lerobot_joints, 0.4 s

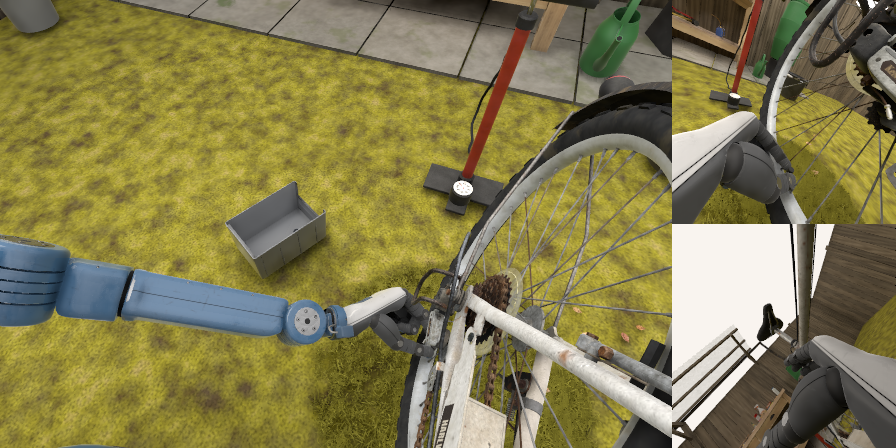R joints -23 36 -10 143 24 5 92, 473 -111 777, 25 93 28, 90 -33 28, 136, tips 21 -16 175, 30 149 177, 6 149 178, -18 150 173, -40 147 146. L joints 15 25 -40 64 110 11 -3, 800 202 182, 53 -68 -50, -79 -61 -1, 0, tips 20 -52 177, 23 -81 178, 9 -62 106, -14 -57 94, -30 -55 85. Torso joints 18. Camera 544 34 976, 20 54 -82, 93 -37 -2
{"right_j1.pos": -22.7, "right_j2.pos": 35.8, "right_j3.pos": -10.1, "right_j4.pos": 143.0, "right_j5.pos": 23.9, "right_j6.pos": 5.4, "right_j7.pos": 92.0, "right_grip.pos": 100, "right_thumb_x.pos": 21.3, "right_thumb_y.pos": -15.5, "right_thumb_z.pos": 175.3, "right_index_x.pos": 29.9, "right_index_y.pos": 148.5, "right_index_z.pos": 177.0, "right_middle_x.pos": 5.7, "right_middle_y.pos": 149.2, "right_middle_z.pos": 177.9, "right_ring_x.pos": -17.8, "right_ring_y.pos": 149.7, "right_ring_z.pos": 172.7, "right_little_x.pos": -39.8, "right_little_y.pos": 147.1, "right_little_z.pos": 145.8, "left_j1.pos": 15.2, "left_j2.pos": 24.7, "left_j3.pos": -40.3, "left_j4.pos": 64.1, "left_j5.pos": 109.6, "left_j6.pos": 10.8, "left_j7.pos": -2.5, "left_grip.pos": 0, "left_thumb_x.pos": 20.3, "left_thumb_y.pos": -51.8, "left_thumb_z.pos": 176.7, "left_index_x.pos": 22.8, "left_index_y.pos": -80.5, "left_index_z.pos": 178.1, "left_middle_x.pos": 8.5, "left_middle_y.pos": -61.6, "left_middle_z.pos": 105.7, "left_ring_x.pos": -14.0, "left_ring_y.pos": -57.0, "left_ring_z.pos": 93.8, "left_little_x.pos": -30.2, "left_little_y.pos": -55.4, "left_little_z.pos": 84.9, "t1.pos": 17.5}

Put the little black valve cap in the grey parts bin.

{"right_j1.pos": -22.7, "right_j2.pos": 35.8, "right_j3.pos": -10.1, "right_j4.pos": 143.0, "right_j5.pos": 23.9, "right_j6.pos": 5.4, "right_j7.pos": 92.0, "right_grip.pos": 100, "right_thumb_x.pos": 21.2, "right_thumb_y.pos": -15.5, "right_thumb_z.pos": 175.3, "right_index_x.pos": 29.9, "right_index_y.pos": 148.4, "right_index_z.pos": 177.0, "right_middle_x.pos": 5.6, "right_middle_y.pos": 149.1, "right_middle_z.pos": 178.0, "right_ring_x.pos": -17.8, "right_ring_y.pos": 149.7, "right_ring_z.pos": 172.7, "right_little_x.pos": -39.9, "right_little_y.pos": 147.0, "right_little_z.pos": 145.9, "left_j1.pos": 15.6, "left_j2.pos": 24.7, "left_j3.pos": -42.6, "left_j4.pos": 65.3, "left_j5.pos": 116.5, "left_j6.pos": 15.9, "left_j7.pos": -7.0, "left_grip.pos": 0, "left_thumb_x.pos": 22.3, "left_thumb_y.pos": -57.8, "left_thumb_z.pos": 175.7, "left_index_x.pos": 23.8, "left_index_y.pos": -75.5, "left_index_z.pos": 177.1, "left_middle_x.pos": 8.5, "left_middle_y.pos": -60.6, "left_middle_z.pos": 100.6, "left_ring_x.pos": -14.0, "left_ring_y.pos": -57.0, "left_ring_z.pos": 89.8, "left_little_x.pos": -29.2, "left_little_y.pos": -55.4, "left_little_z.pos": 80.9, "t1.pos": 17.5}
